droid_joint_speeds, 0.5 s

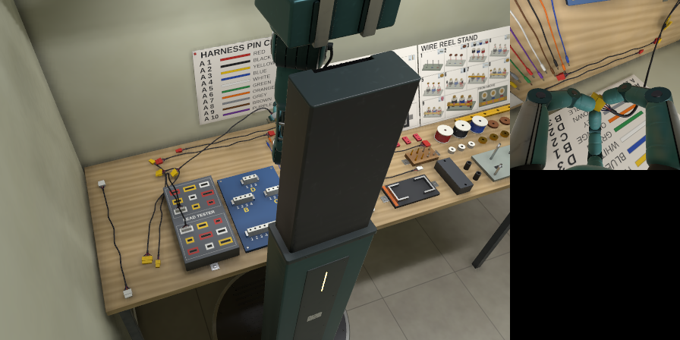R joints 34 0 114 -2 -110 -85, 388 -107 937, 44 44 -79, 47 63 62, 17, tips 0 -9 129, 18 10 136, -18 10 136. Torso joints 794. Base. Camera -611 385 1924, 61 -26 -75, -37 -93 2

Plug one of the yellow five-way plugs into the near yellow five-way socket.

[0.35, -0.52, 0.33, 0.40, -0.01, 0.78, 0.98, 0.000, 0.000, 0.000, 0.000, 0.000, 0.000, 0.000, 0.000, 0.000, 0.000, 0.000, 0.000, 0.000]
